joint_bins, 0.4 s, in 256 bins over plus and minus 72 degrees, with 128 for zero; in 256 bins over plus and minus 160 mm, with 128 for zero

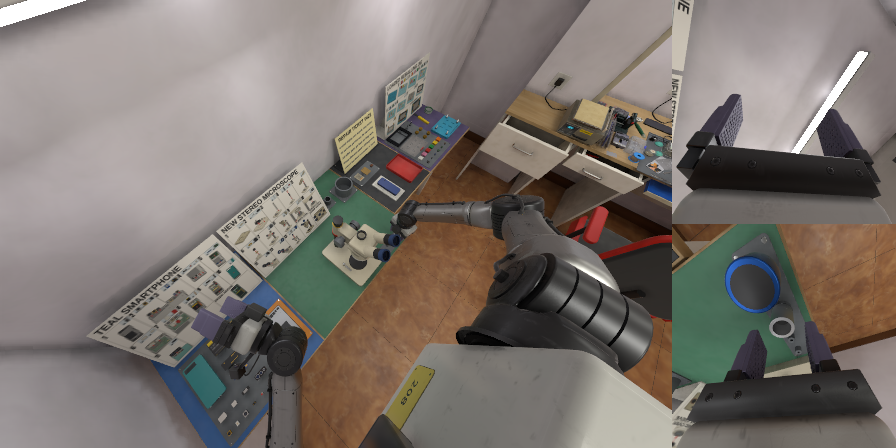R joints -3 58 -39 75 60 -46 -68, 281 -539 77, 0 0 -100, -97 23 0, 49. L joints -1 8 -46 121 96 65 -3, 425 89 458, 94 31 16, -25 28 93, 94. Torso joints 604. Base. Camera 203 -47 971, 31 -34 -89, -74 -68 0

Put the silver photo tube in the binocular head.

131 123 127 119 129 130 122 134 128 128 128 128 128 128 128 254 128 128 128 128
